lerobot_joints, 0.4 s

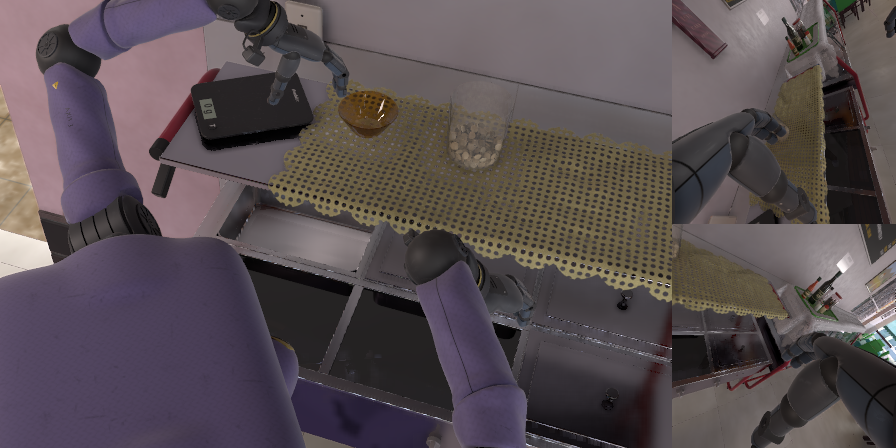R joints 107 8 -90 92 -110 89 -95, 476 35 1399, 0 0 -100, 100 0 0, 83, tips 17 -11 104, 26 92 107, 7 92 107. L joints 25 106 12 116 104 -83 28, 340 427 1521, 0 0 -100, -100 0 0, 83, tips 17 11 104, 26 -92 107, 7 -92 107. Torso joints 614. Camera 44 -616 2379, 22 65 -73, 95 -30 2
{"right_j1.pos": 107.1, "right_j2.pos": 7.7, "right_j3.pos": -89.5, "right_j4.pos": 92.1, "right_j5.pos": -110.1, "right_j6.pos": 88.6, "right_j7.pos": -95.4, "right_grip.pos": 100, "right_thumb_x.pos": 16.7, "right_thumb_y.pos": -10.8, "right_thumb_z.pos": 104.2, "right_index_x.pos": 26.3, "right_index_y.pos": 91.8, "right_index_z.pos": 106.6, "right_middle_x.pos": 7.2, "right_middle_y.pos": 91.8, "right_middle_z.pos": 106.6, "left_j1.pos": 25.2, "left_j2.pos": 106.1, "left_j3.pos": 11.9, "left_j4.pos": 115.8, "left_j5.pos": 103.9, "left_j6.pos": -82.7, "left_j7.pos": 28.3, "left_grip.pos": 100, "left_thumb_x.pos": 16.7, "left_thumb_y.pos": 10.8, "left_thumb_z.pos": 104.2, "left_index_x.pos": 26.3, "left_index_y.pos": -91.8, "left_index_z.pos": 106.6, "left_middle_x.pos": 7.2, "left_middle_y.pos": -91.8, "left_middle_z.pos": 106.6, "t1.pos": 613.6}

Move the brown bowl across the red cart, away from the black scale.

{"right_j1.pos": 106.9, "right_j2.pos": 7.7, "right_j3.pos": -89.6, "right_j4.pos": 92.2, "right_j5.pos": -110.2, "right_j6.pos": 88.5, "right_j7.pos": -95.3, "right_grip.pos": 100, "right_thumb_x.pos": 16.7, "right_thumb_y.pos": -10.8, "right_thumb_z.pos": 104.2, "right_index_x.pos": 26.3, "right_index_y.pos": 91.7, "right_index_z.pos": 106.6, "right_middle_x.pos": 7.2, "right_middle_y.pos": 91.7, "right_middle_z.pos": 106.6, "left_j1.pos": 26.7, "left_j2.pos": 104.7, "left_j3.pos": 10.7, "left_j4.pos": 116.5, "left_j5.pos": 102.3, "left_j6.pos": -83.0, "left_j7.pos": 28.9, "left_grip.pos": 89, "left_thumb_x.pos": 16.7, "left_thumb_y.pos": -0.2, "left_thumb_z.pos": 105.3, "left_index_x.pos": 26.3, "left_index_y.pos": -79.8, "left_index_z.pos": 106.6, "left_middle_x.pos": 7.2, "left_middle_y.pos": -79.8, "left_middle_z.pos": 106.6, "t1.pos": 614.1}
